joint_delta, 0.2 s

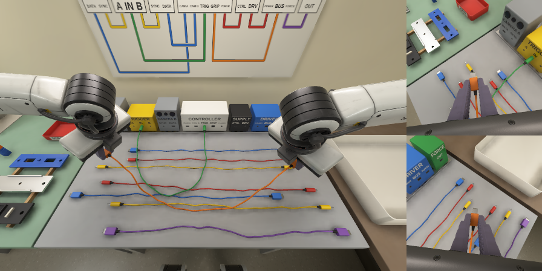R joints 110 43 -110 133 -99 101 -33, 378 -260 134, 24 -44 -87, -87 -50 1, 17. L joints 111 47 -113 127 -102 99 -41, 410 290 134, 23 44 -87, 88 -47 -1, 17. Torso joints 330. Base. Head 0 48. Camera 149 0 498, 67 0 -74, 0 -100 0

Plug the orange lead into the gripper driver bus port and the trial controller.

R501526488504441466398483 L492437502456478452436483 B500500500 E500500
